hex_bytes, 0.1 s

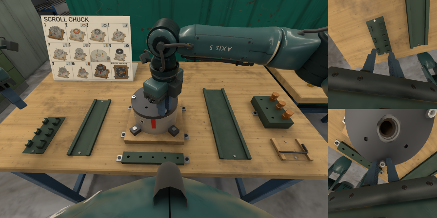R 2 330 309, 0 100 0, 62 0 79, 20. L -433 304 312, 0 100 1, 86 1 -52, 29. Base. Head 2 47. Camera 1331, 0 73 68, 100 0 0

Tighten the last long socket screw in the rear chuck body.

800800800804801A4CFFF800800800800800800BD1800800800800800
